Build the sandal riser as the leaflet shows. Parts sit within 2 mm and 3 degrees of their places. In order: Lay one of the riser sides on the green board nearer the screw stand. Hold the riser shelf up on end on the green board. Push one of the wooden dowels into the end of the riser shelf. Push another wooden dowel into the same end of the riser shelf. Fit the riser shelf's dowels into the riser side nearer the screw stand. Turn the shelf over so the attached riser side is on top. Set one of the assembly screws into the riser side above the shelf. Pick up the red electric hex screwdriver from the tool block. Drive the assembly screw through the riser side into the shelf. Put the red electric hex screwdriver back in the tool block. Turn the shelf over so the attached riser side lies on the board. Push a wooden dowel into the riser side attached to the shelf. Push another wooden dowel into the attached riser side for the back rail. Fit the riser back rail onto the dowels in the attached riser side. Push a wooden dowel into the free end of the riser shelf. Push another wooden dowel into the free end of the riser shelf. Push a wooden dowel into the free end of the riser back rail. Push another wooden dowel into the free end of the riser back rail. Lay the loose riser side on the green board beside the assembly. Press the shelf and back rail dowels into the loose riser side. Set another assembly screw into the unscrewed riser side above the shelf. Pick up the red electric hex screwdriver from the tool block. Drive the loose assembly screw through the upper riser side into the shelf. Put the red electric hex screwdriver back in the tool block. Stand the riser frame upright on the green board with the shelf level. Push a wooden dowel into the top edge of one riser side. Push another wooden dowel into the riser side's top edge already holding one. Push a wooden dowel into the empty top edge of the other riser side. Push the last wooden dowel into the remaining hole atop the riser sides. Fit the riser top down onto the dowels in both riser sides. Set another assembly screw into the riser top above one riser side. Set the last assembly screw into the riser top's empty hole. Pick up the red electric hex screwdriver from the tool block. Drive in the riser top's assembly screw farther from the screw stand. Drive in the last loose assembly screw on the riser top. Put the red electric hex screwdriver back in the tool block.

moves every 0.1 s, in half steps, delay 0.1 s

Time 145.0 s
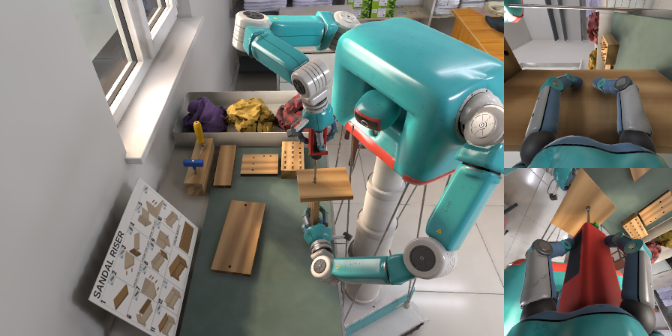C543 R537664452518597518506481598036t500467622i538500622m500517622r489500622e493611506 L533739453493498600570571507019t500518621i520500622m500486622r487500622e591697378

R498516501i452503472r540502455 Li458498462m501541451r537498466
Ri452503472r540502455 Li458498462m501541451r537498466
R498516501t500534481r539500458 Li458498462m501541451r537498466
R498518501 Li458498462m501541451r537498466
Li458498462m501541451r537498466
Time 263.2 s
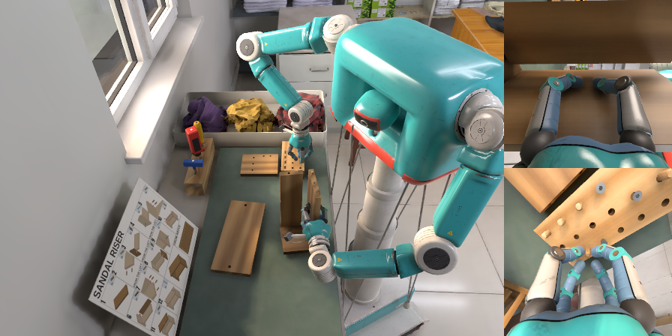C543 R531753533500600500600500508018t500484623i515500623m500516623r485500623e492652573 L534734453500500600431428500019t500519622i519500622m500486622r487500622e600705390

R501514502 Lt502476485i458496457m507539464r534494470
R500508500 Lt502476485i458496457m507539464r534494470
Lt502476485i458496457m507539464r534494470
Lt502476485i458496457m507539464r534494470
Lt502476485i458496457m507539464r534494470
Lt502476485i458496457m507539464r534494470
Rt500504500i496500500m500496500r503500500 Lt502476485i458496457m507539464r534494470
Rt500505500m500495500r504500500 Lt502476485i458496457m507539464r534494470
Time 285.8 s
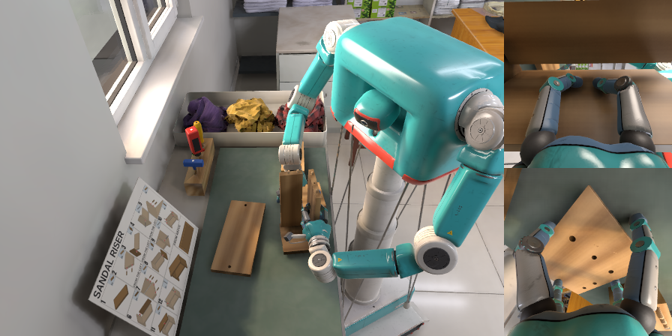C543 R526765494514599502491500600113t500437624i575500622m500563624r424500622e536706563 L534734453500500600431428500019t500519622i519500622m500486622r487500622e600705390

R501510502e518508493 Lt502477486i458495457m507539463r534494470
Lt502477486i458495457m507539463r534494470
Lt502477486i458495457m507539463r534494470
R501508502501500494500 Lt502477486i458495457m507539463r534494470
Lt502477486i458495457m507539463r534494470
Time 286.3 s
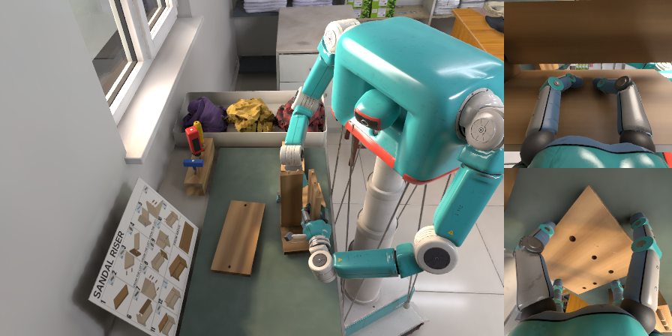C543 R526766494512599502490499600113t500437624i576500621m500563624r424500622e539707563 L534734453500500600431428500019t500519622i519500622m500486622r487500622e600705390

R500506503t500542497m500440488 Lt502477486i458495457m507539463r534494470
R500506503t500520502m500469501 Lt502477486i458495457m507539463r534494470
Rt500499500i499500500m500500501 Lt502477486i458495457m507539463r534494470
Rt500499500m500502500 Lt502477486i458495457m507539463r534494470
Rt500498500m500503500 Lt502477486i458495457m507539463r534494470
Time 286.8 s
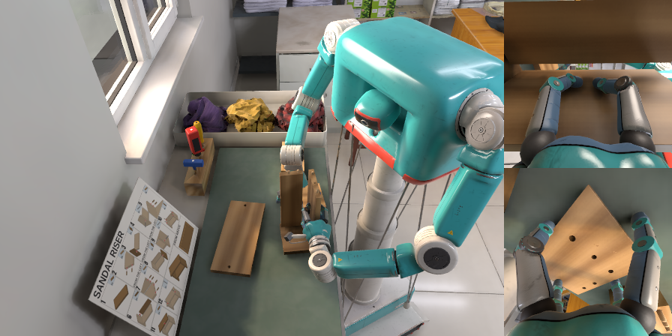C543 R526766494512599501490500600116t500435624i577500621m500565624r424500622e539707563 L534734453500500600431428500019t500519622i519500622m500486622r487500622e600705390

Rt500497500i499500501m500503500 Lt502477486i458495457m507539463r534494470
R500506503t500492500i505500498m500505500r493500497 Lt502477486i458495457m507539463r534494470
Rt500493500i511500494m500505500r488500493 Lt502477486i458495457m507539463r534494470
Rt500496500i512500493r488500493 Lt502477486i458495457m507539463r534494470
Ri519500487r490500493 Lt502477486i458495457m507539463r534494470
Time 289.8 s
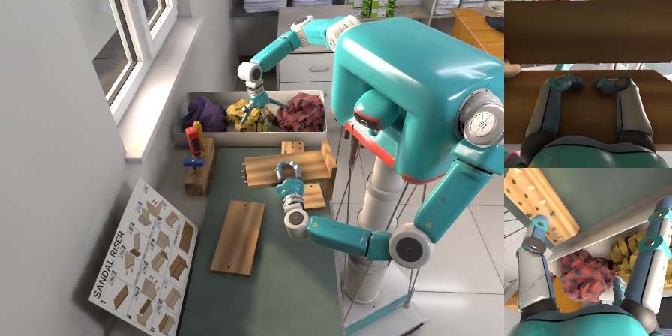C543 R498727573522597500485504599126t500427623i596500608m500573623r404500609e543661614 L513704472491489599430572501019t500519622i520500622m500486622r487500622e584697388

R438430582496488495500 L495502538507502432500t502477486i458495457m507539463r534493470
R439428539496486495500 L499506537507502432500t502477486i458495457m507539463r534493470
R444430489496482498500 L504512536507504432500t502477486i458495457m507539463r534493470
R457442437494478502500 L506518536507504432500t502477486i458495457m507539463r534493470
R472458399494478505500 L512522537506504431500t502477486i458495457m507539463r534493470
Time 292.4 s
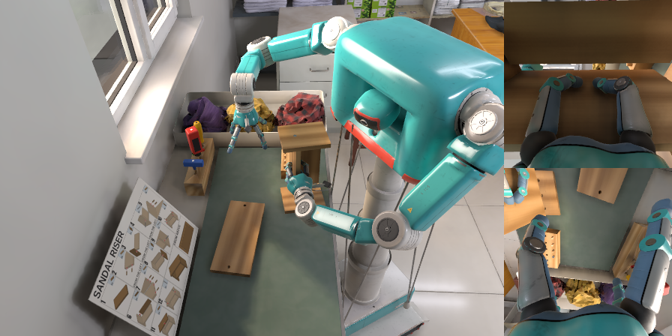C543 R484706510500600500422500563126t500427623i593500611m500573623r407500611e500663580 L522727496487500599569571509019t500519622i519500622m500486622r486500622e578696398

Ri482500510r518500510 Lt502477486i458495457m507539463r534493470
Lt502477486i458495457m507539463r534493470
Lt502477486i458495457m507539463r534493470
Lt502477486i458495457m507539463r534493470
Lt502477486i458495457m507539463r534493470
L504498502t502477486i458495458m507539463r534493470
L505500503t502477486i458495458m507539463r534493470
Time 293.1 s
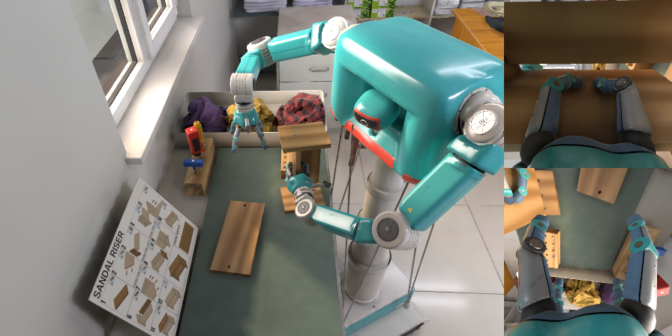C543 R484706510500600500422500563126t500427623i573500623m500573623r427500623e500663580 L522727496487500599569571509019t500519622i519500622m500486622r486500622e578696398

L507502505t502477486i458495458m507539463r534493470
L507502505t502477486i458495457m507539463r534493470
L505502503t502477486i458495457m507539463r534493470
Lt502477486i458495458m507539463r534493470
Lt502477486i458495458m507539463r534493470
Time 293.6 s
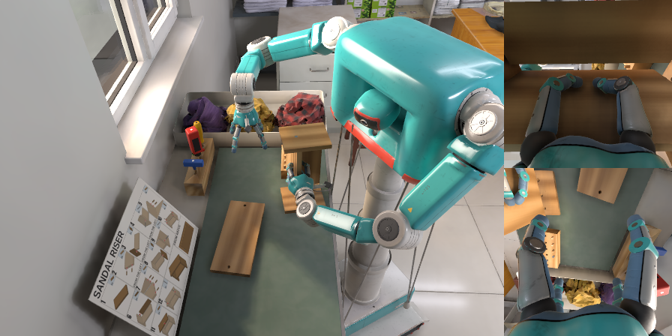C543 R484706510500600500422500563126t500427623i573500623m500573623r427500623e500663580 L523729496487500599569571509019t500519622i519500622m500486622r486500622e579697399

Lt502477486i458495458m507539463r534493470
Lt502477486i458495458m507539463r534493470
Lt502477486i458495458m507539463r534493470
L501494502t502477486i458495458m507539463r534493470
Lt502477486i458495458m507539463r534493470
Lt502477486i458495458m507539463r534493470
Lt502477486i458495458m507539463r534493470
Lt502477486i458495458m507539463r534493470
Lt502477486i458495458m507539463r534493470
Rt500506500i495500500m500495500r506500500 Lt502477486i458495458m507539463r534493470
Rt500513500i488500500m500488500r513500500 L502496499t502477486i458495458m507539463r534493470
Rt500513500i488500500m500488500 L502500499500502500500t502477486i458495458m507539463r534493470
Rt500510500i489500500m500489500r511500500 L502506499t502477486i458495458m507539463r534493470
Rt500506500i489500500m500489500r511500500 L502508499t502477486i458495458m507539463r534493470
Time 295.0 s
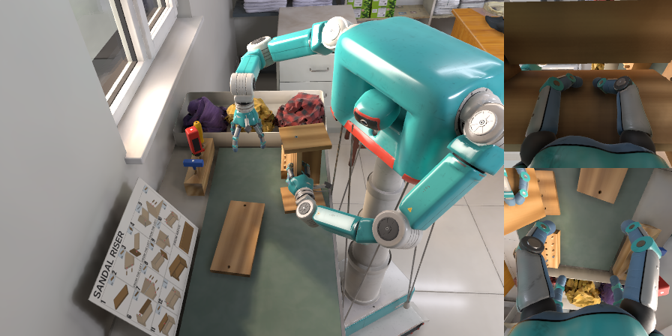C543 R484706510500600500422500563111t500438623i563500624m500563624r438500623e500663580 L523730496487500599569572509019t500519622i519500622m500486622r486500622e579697400

Rt500505500i489500500m500489500r512500500 L502510499502500499500t502477486i458495458m507539463r534493470
Rt500504500i489500500m500489500r511500500 L501508502t502477486i458495458m507539463r534493470
Rt500505500i489500500m500489500r511500500 L501504502t502477486i458495458m507539464r534493470
Rt500506500i489500500m500489500r512500500 L503504500t502477486i458495458m507539464r534493470
Rt500508500i488500500m500488500r512500500 Lt502477486i458495458m507539464r534493470
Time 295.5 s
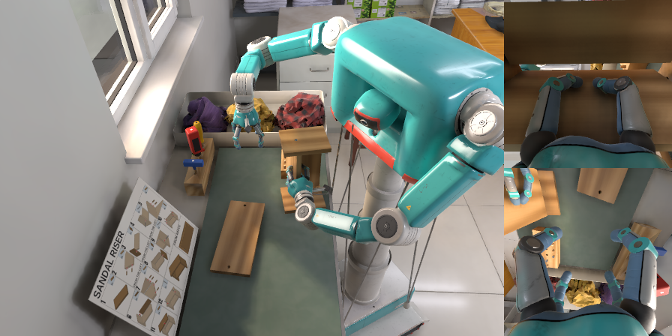C543 R484706510500600500422500563088t500447623i548500623m500548623r453500623e500663580 L523732496488499599569572509019t500519622i519500622m500486622r487500622e579698402

Rt500509500i488500500m500488500r512500500 Lt502477486i458495458m507539463r534493470
Rt500509500i488500500m500488500r512500500 L503502500t502477486i458495458m507539463r534493470
Rt500510500i487500500m500487500r512500500 Lt502477486i458495458m507539463r534493470
Rt500512500i487500500m500487500r513500500 Lt502477486i458495458m507539464r534493470
Rt500512500i487500500m500487500r513500500 Lt502477486i458495458m507539464r534493470
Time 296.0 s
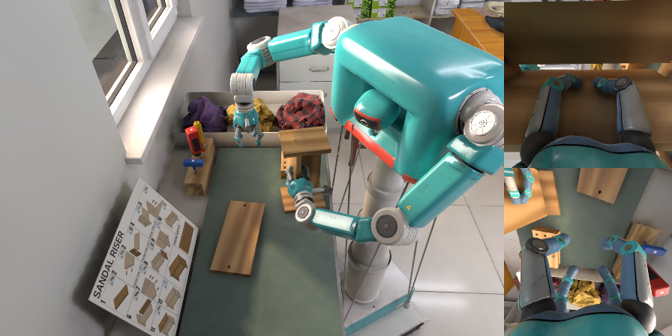C543 R484706510500600500422500563059t500459623i531500624m500531624r470500623e500663580 L523732496488499599569571510019t500519622i519500622m500486622r487500622e579698403

Rt500512500i488500500m500488500r511500500 Lt502477486i458495458m507539463r534493470
Rt500512500i493500499m500493499r506500499 Lt502477486i458495458m507539463r534493470
Rt500512500i495500499m500495499r504500499 Lt502477486i458495458m507539463r534493470
Rt500505499i494500498m500494498r506500498 Lt502477486i458495458m507539464r534493470
Rt500512494i479500489m500479489r521500489 Lt502477486i458495458m507539464r534493470
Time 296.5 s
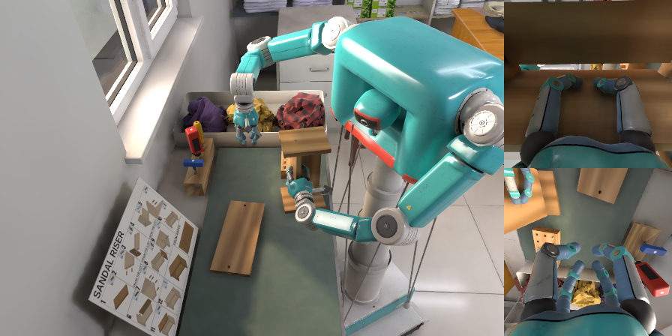C543 R484706510500600500422500563026t500478623i517500623m500517623r483500623e500663580 L523732496488499599569571510019t500519622i519500622m500486622r487500622e579698403

Rt500504499i498500499m500499499r501500499 Lt502477486i458495458m507539463r534493470
R503492500499498498500t500512495i486500492m500486492r513500492 Lt502477486i458495458m507539463r534493470
R504482499499490496500t500499503i509500504m500508504r491500504 Lt502477486i458495458m507539463r534493470
R506464495499478493500t500503498i494500497m500493497r507500497 Lt502477486i458495458m507539464r534493470
R512442493496462488500t500495504i509500505m500508504r492500505e479454496 Lt502477486i458495458m507539464r534493470
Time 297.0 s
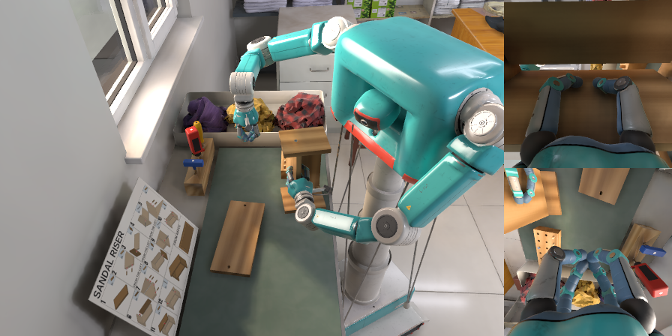C543 R484705510501600499420501560006t500489620i507500619m500508619r493500618e500662580 L523732496488499599569571510019t500519622i519500622m500486622r487500622e579698403

R520428489493450485500t500497502i507500503r494500503e475434497 Lt502477486i458495458m507539463r534493470
R525426487493444482500e475436492 Lt502477486i458495458m507539463r534493470
R531432487492442481500i504500501e479448484 Lt502477486i458495458m507539464r534493470
R538440487492440481500e482454484 Lt502477486i458495458m507539464r534493470
R544448487492440481500e483462483 Lt502477486i458495458m507539464r534493470
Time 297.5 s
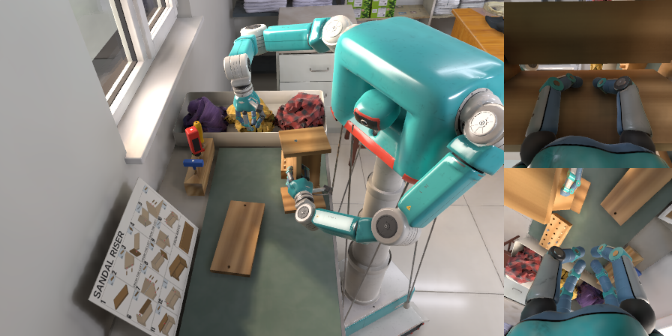C543 R490688507516599498403516519017t500485623i515500623m500515623r485500623e494648578 L523733496488499599569571510019t500519622i519500622m500486622r487500622e579698402

R550456488490440482500e486468483 Lt502477486i458495458m507539464r534493470
R552466488490440482500e487480477 Lt502477486i458495458m507539464r534493470
R555476488489440483500e488482479 Lt502477486i458495458m507539464r534493470
R561486489490440485500e487492472 Lt502477486i458495458m507539464r534493470
R563494492490438485500e488506473 Lt502477486i458495458m507539464r534493470
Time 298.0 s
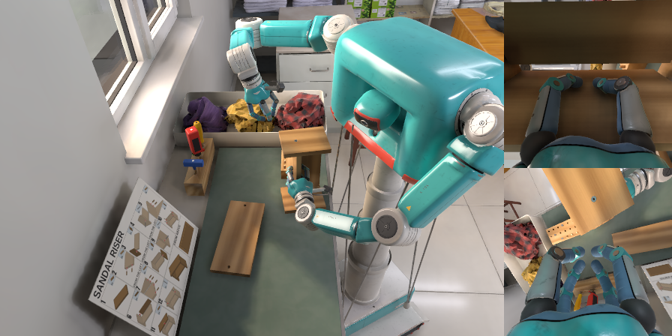C543 R503678503531595504412530463018t500484623i516500623m500516623r485500623e490640573 L523733496488499599569571510019t500519622i519500622m500486622r487500622e579698402

R566502492490438485500e487502469 Lt502477486i458495458m507539464r534493470
R567512494490440488500e488504466 Lt502477486i458495458m507539464r534493470
R567520497490440488500 Lt502477486i458495458m507539464r534493470
R567530500490438488500 Lt502477486i458495458m507539464r534493470
R564538502491442489500 Lt502477486i458495458m507539464r534493470
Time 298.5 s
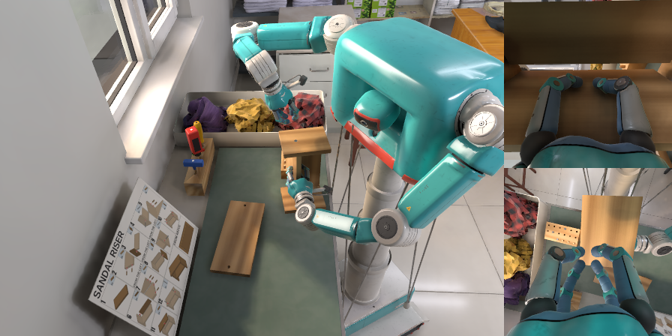C543 R520680502537591516451534420018t500484623i516500623m500516623r485500623e487642564 L523733496487499599569571510019t500519622i519500622m500486622r487500622e579698402

R555544504494452492500e498532466 Lt502477486i458495458m507539464r534493470
R541546503493464495500e498516476 L503502500t502477486i458495458m507539464r534493470
R525542503495478497500e501516489 L504506502t502477486i458495458m507539464r534493470
R513538503499490498500 L503510500t502477486i458495458m507539464r534493470
R505532503 L504514499t502477486i458495458m507539464r534493470
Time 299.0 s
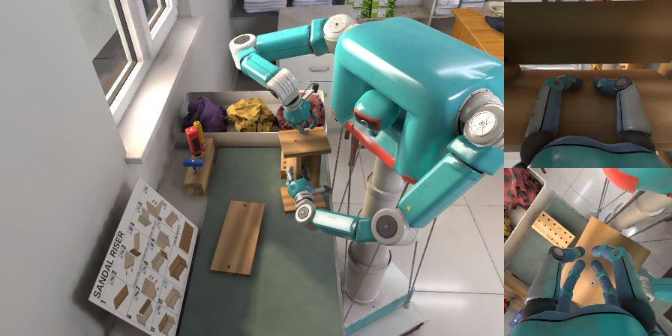C543 R533692502535590525489530405018t500484623i516500623m500516623r485500623e486650556 L523733496488498599569571510019t500519622i519500622m500486622r487500622e579698403

R503526503 L504520499t502477486i458495458m507539464r534493470
R504528505r497500502 L503524497t502477486i458495458m507539463r534493470
R504530505m500507504r494500504 L505526496t502477486i458495458m507540462r534493470
R504528507m500510505r491500505 L505526496t500470478i458500463m500540460r539500462
R504528507m500512507r488500507 L505526496
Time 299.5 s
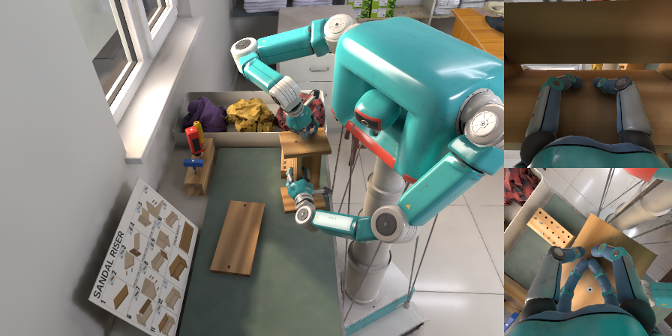C543 R533697502535590525490530405010t500484623i516500623m500508618r492500618e487653556 L523734496488497599569572511019t500519622i519500622m500486622r487500622e579698405

Rm500514508r485500508
R503526510m500516509r483500509
R498498504500500500500t500499500m500519509r480500509 L498496501499500498500
Rm500521510r478500510
R498504501m500521508r478500508
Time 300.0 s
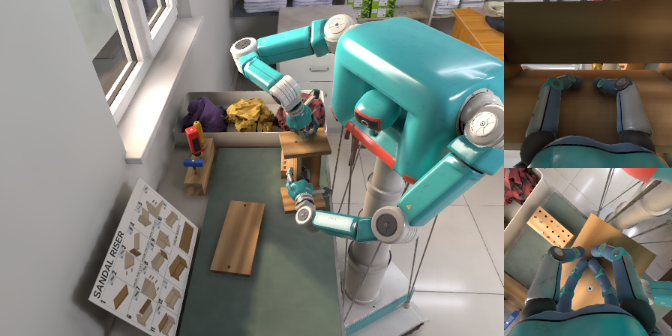C543 R533696502533591524491529405013t500484623i516500623m500511621r489500621e487653556 L523734496487497599569572511019t500518621i519500622m500486622r487500622e579699405

Rm500521507r479500507
Rm500522507r478500507
R500504503t500501500m500522507 L500498503502500499500
R500496503m500523507r477500507
R497482503m500522507r477500507
R492466506
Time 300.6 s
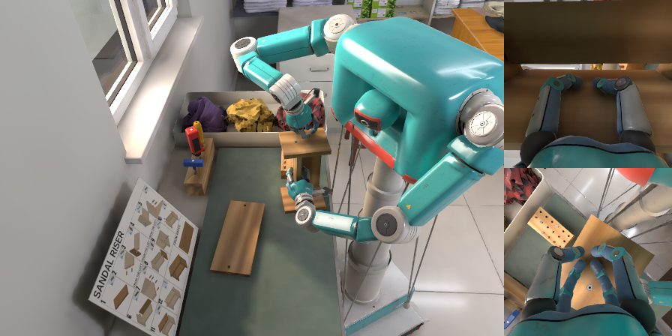C543 R533695502534591525491529405018t500484623i516500623m500516623r484500623e487652555 L523734496487497599569572511018t500518621i519500622m500486622r487500622e579699405

R480452516500502497500r487500503 L500492503
R461446534498502494500m500493498r507500498 L500484503
R442452555497502490500m500485495r516500495 L496470501501500504500
R430468575496502488500m500484495r517500495 L490450498502500512500
R429492587496502488500m500489496 L484440490501500523500
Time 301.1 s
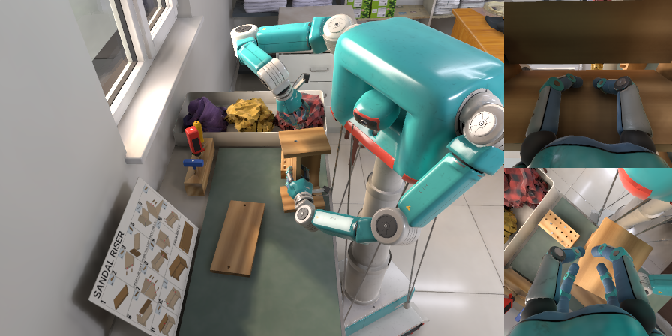C543 R525684509538590523491528405028t500485623i516500623m500527627r473500627e488643567 L523732496487497599568573511018t500518621i519500622m500486622r487500622e579698403

R437522590497504490500 L475438479500500538500
R451550589495504494500 L470442470499498552500
R469574582493502498500 L469448466498496561500
R488592574493500504500 L475452466498498564500
R503602564493500511500 L481458464496498565500
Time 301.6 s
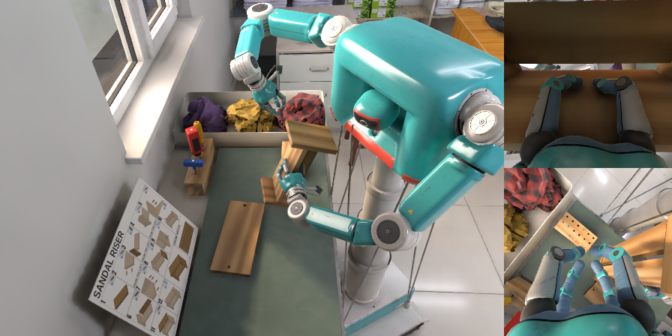C543 R510693532546587517490524403018t500484623i516500623m500516623r483500624e503637593 L516718490488493599534593511019t500518621i519500622m500486622r487500622e577695396

R514606555494500515500 L487462465496496565500
R525608549492500519500 L494468464496496565500
R535608546491500523500 L499474464495496563500
R543608543490500529500 L503478466495496563500
R547604542489500534500 L509482467495498563500
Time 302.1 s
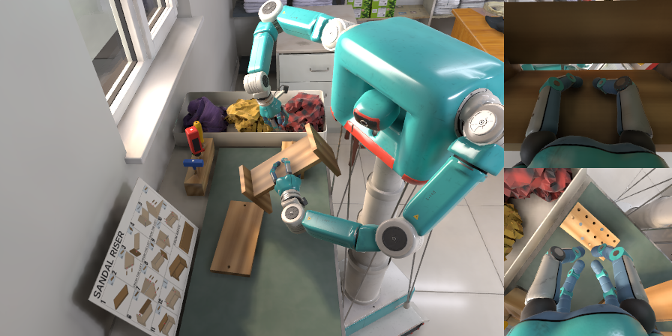C543 R513723546534594510487515402018t500485623i516500623m500516623r484500624e514640603 L512710480490490599473596507019t500518621i519500622m500486622r487500622e578695392

R550594539488498539500 L512488467494498565500
R548576533488498536500 L516490469494498565500
R539552522492498528500 L519494469494498565500
R523528512495498519500 L522500467494498565500
R508510506 L523504468494498565500
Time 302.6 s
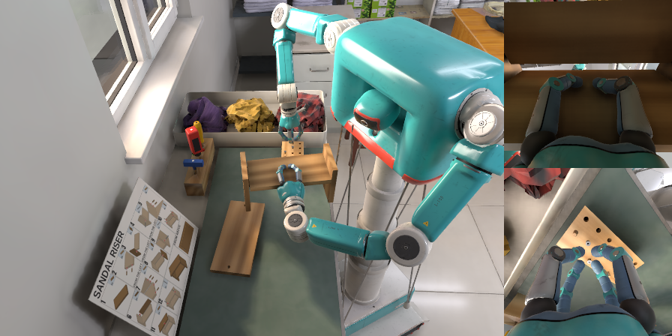C543 R525746555505600501485502401018t500485623i516500623m500516623r484500624e526646611 L516708471494490599423563501019t500518621i519500622m500486622r487500622e583696388

R501500502 L526508471494498565500
L527510473495500566500
L530516473492500566500
L533518473492500566500
L534522475493500568500
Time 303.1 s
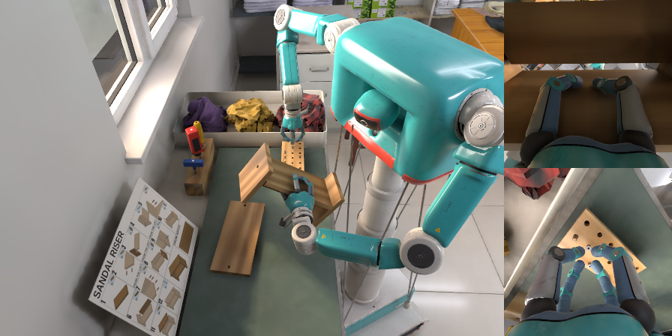C543 R525747556501600500485500401018t500485623i516500623m500516623r484500624e527647611 L522712463497494600400508498019t500518621i519500622m500486622r487500622e590699385

L532526476493500568500
L532528479492500566500
L532532479492502566500
L529534482494502559500
L523536487495500548500
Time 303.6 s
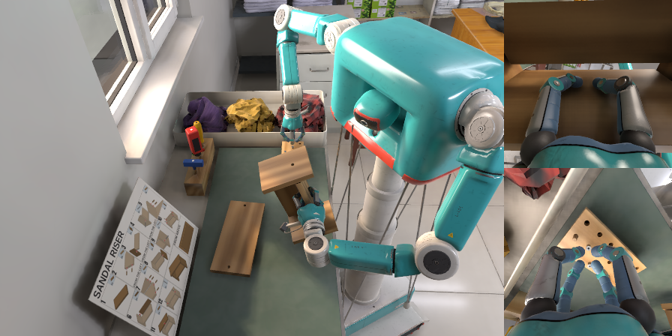C543 R525747556501600500485500401018t500485623i516500623m500516623r484500624e527647611 L531721456500500600414449500019t500518621i519500622m500486622r487500622e599702384

L518532493498500533500
L510520497498502517500
L504508499
L501500502500500503500
hold
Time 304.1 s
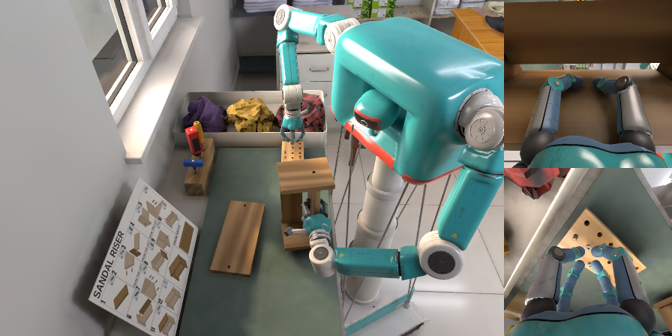C543 R525747556501600500485500401018t500485623i516500623m500516623r484500624e527647611 L534729454500502600429429502019t500518621i519500622m500486622r487500622e601704385

L501494502500500503500
hold
hold
hold
L502500499
L502504499501500504500
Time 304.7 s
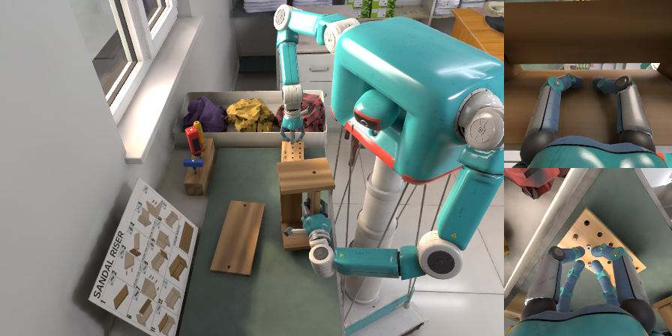C543 R525747556501600500485500401018t500485623i516500623m500516623r484500624e527647611 L534729454500502600430429501019t500518621i519500622m500486622r487500622e601704385

L502510499
L503514500
L503514500
L501510502
L500504500
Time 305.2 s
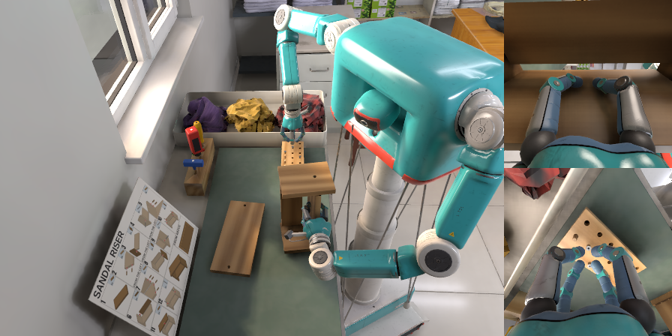C543 R525747556501600500485500401018t500485623i516500623m500516623r484500624e527647611 L534734453500502600430428501019t500518621i519500622m500486622r487500622e600704387

L500502500
L500502500
L498500501500500500500
hold
hold
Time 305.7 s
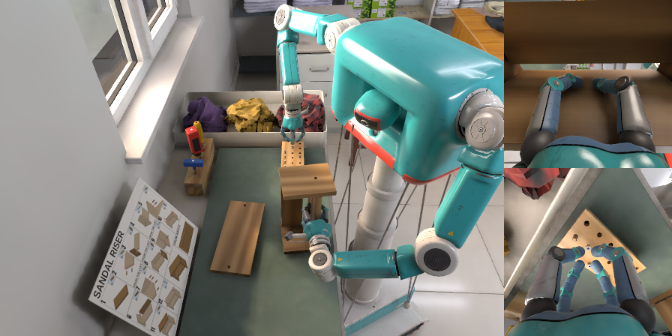C543 R525747556501600500485500401018t500485623i516500623m500516623r484500624e527647611 L534734453500501600431428501018t500518621i519500622m500486622r487500622e600704388

R500506500 L500502500
R499514498
R499522498498500501500 L500504500
R499526498 L500506500
R500526500 L500508500
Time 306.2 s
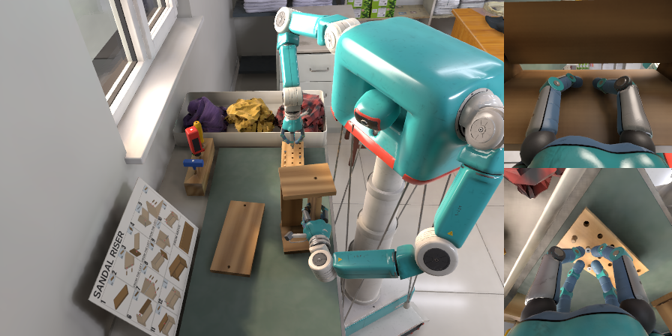C543 R525750555500600500485500401018t500485623i516500623m500516623r484500624e528650611 L534734453500501600431428501018t500518621i519500622m500486622r487500622e600704388

R500520500 L500510500
R500514500 Lr539500460
R500508500
hold
hold
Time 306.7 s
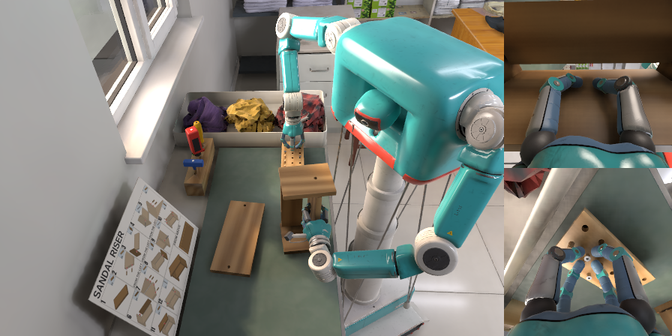C543 R525756555500600500485500401018t500485623i516500623m500516623r484500624e528654610 L534734453500500600431428500019t500518621i519500622m500486622r487500622e599704388

hold
R498498501r501500500
hold
R496498501
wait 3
Rt500504500i495500500m500495500r506500500
hold
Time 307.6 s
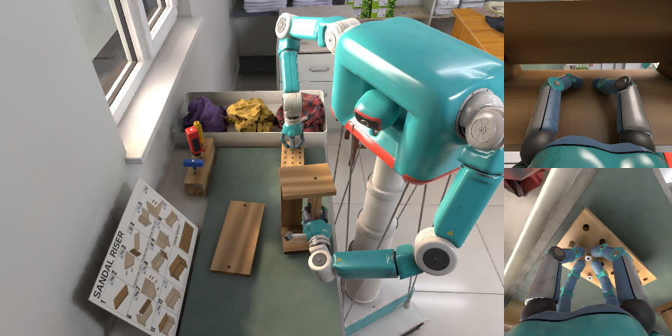C543 R525756555500600500485500401018t500485623i516500623m500516623r485500623e528654610 L534734453500500600431428500019t500518621i519500622m500486622r487500622e599704388

Rt500504500i495500500m500495500
Rt500505500i495500500m500495500r506500499
Ri495500500m500495500r506500499
Rt500501500i499500500m500495500r501500500
Rt500504497i492500495m500492495r508500495
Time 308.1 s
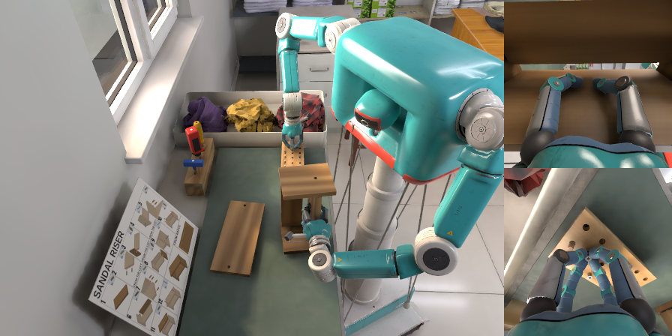C543 R525756555500600500485500401007t500490624i511500624m500511624r490500624e528654610 L534734453500500600431428500019t500518621i519500622m500486622r487500622e599704388

Rt500509494i485500490m500485490r515500490
Rt500514491i479500486m500481486r521500486
Ri482500489m500484490r518500489
Rm500486491r516500490
Rt500511493
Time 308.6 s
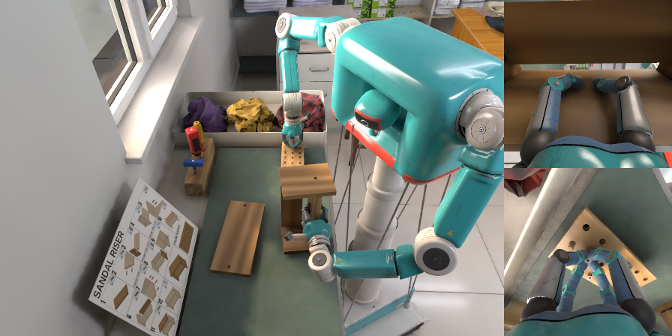C543 R525756555500600500485500401001t500492622i508500622m500506621r494500622e528654610 L534734453500500600431428500019t500518621i519500622m500486622r487500622e599704388

hold
hold
R500488500
R500476500
R498458501
R497444500
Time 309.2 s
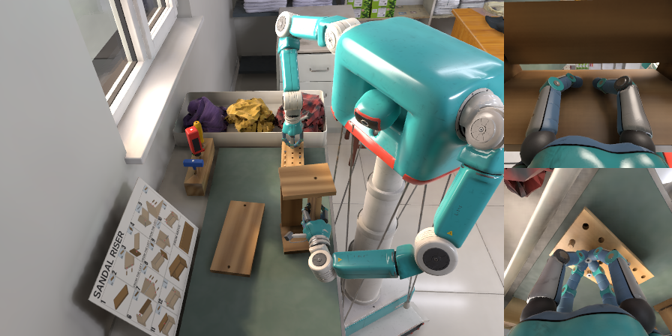C543 R525753555500600500485500401001t500492622i508500622m500506621r494500622e528653611 L534734453500500600431428500019t500518621i519500622m500486622r487500622e599704388

R489436493500500497500
R476432481501500494500i482499489r515499490
R456434461500502490500i482499489r515499490
R442436442499502486500i482499489r515499490
R438434424500502482500i482499489r515498490
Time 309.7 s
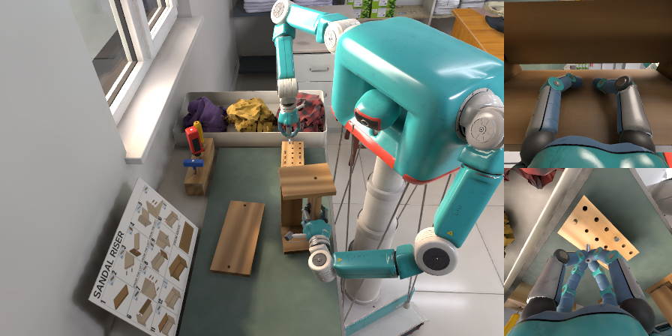C543 R520737551504600500485500401001t500492622i508500622m500506621r494500622e523641610 L534734453500500600431428500019t500518621i519500622m500486622r487500622e599704388

R443432412500502482500i482498489m501487492r515498491
R458426405500502482500t500512493i482498489m501487492r515498491
R473422401499502483500i482498489m501487492r515498491e435524437
R487422399499502486500i482498489m501486492r515498490
R497422399500502490500i482498489m501486492r516498490
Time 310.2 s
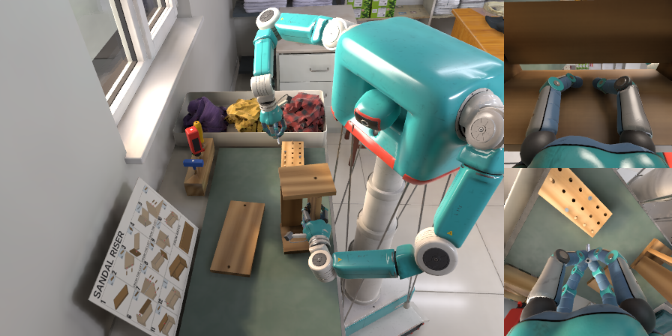C543 R508718528520598499484503401001t500492622i508500622m500506621r494500622e508647597 L534734453500500600431428500019t500518621i519500622m500486622r487500622e599704388

R509422400501502492500i482498489m501486491r516498490
R519422400499500493500i482498489m501486491r515498490
R526424399i482498489m501486491r515498490
R530426398500500500500i482498489m501486491r515498490
R537430397500500503500i482498489m501487492r515497491
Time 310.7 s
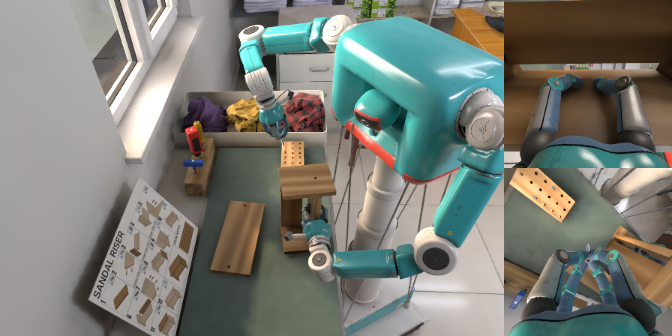C543 R511697500527596499483504401001t500492622i508500622m500506622r494500622e492651573 L534734453500500600431428500019t500518621i519500622m500486622r487500622e599704388

R543436398499500506500i482497489m501487492r515497491
R549442398499500511500i482497489m501487492r515497491
R552448396499500514500i482497488m501487491r515497490
R555462393500498518500i482497488m501487491r515497490
R556480395501496523500i482497488m501487491r515497490
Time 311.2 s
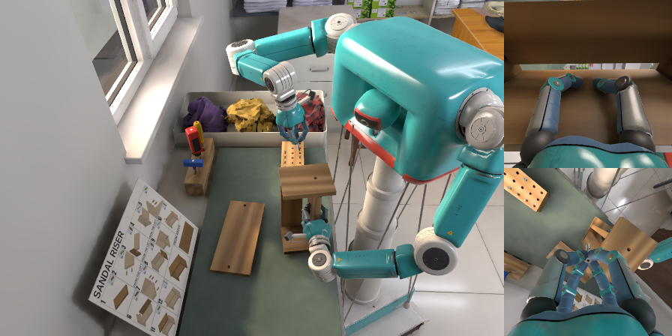C543 R523681472519598500483503401001t500492622i508500622m500506622r494500622e484646537 L534734453500500600431428500019t500518621i519500622m500486622r487500622e599704388

R549502411499496524500i482497489m501487492r515497491
R536520434498498520500i482497489m501487492r515497491
R521524462497500513500i482497488m501487492r515497490
R507520484498500507500i482497488m501487492r515497490
R500510497i482497488m501487492r515497490
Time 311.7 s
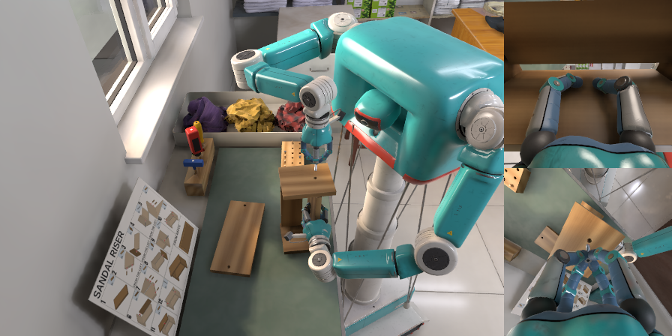C543 R534682451501600500485500401001t500492622i508500622m500506621r494500622e490641508 L534734453500500600431428500019t500518621i519500622m500486622r487500622e599704388

Rt500512492i482497488m501487492r515497491
Ri482497488m501487492r515497491
Ri482497488m501487492r515497491
Ri482497488m501487492r515497490
R500502500i482497488m501487492r515497490
